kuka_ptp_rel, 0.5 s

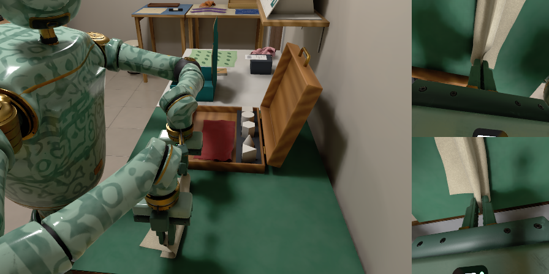R joints 91 63 -80 123 120 -113 6, 444 -274 835, -1 -1 -100, 100 1 -1, 10. L joints 93 4 -83 97 120 -120 42, 441 -52 836, -1 0 -100, -100 0 1, 3. Torso joints 199. Base. Camera 571 -647 1360, -9 82 -56, 100 10 -1

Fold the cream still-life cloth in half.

R: PTP_REL {A1 -3.19, A2 -5.60, A3 0.54, A4 -10.98, A5 -4.69, A6 2.48, A7 -6.80}
R: GRIP(5.4)
L: PTP_REL {A1 -4.82, A2 -1.74, A3 3.16, A4 -11.09, A5 -6.19, A6 -0.31, A7 -10.38}
L: GRIP(5.5)
